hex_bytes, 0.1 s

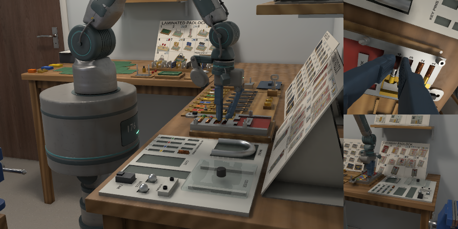R 145 364 1189, -2 100 1, -95 -2 32, 12. Base. Camera 423, -1 29 96, 100 3 0

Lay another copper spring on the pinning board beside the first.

7E98107D87B77F698F9B7800800800
